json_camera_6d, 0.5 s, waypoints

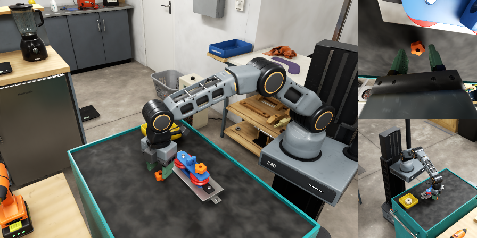R -58 151 792, -1 85 53, 80 33 -51, 48. Base. Camera 598, 0 -84 -54
{"arm": {"position": [-0.058, 0.151, 0.792], "rotation": [0.604, -0.422, 0.676, 0.797, 0.327, -0.508], "gripper": 0.048}, "base": [0.000, 0.000, 0.000]}

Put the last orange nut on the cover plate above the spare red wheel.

{"arm": {"position": [-0.058, 0.173, 0.806], "rotation": [0.604, -0.421, 0.676, 0.797, 0.327, -0.508], "gripper": 0.008}, "base": [0.000, 0.000, 0.000]}
